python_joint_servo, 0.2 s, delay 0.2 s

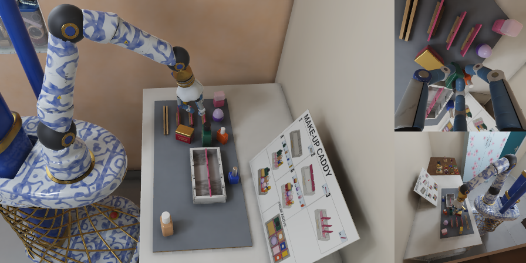R joints -64 17 -32 113 15 38 8, 441 269 128, 23 15 -96, 94 23 26, 21, tips 0 -18 147, 16 9 147, -16 9 147. Torso joints 461. Base. Camera 592 -624 1049, -11 65 -76, 98 18 2
arm.servo_j([-1.108, 0.290, -0.566, 1.976, 0.258, 0.655, 0.148])
arm.gripper.move(0.021)
arm.move_thumb(0.000, -0.018, 0.147)
arm.move_index(0.016, 0.009, 0.147)
arm.move_middle(-0.016, 0.009, 0.147)
torso.move(0.461)
base.move(0.000, 0.000, 0.000)

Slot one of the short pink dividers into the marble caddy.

arm.servo_j([-1.116, 0.587, -0.488, 1.667, 0.338, 0.975, 0.255])
arm.gripper.move(0.020)
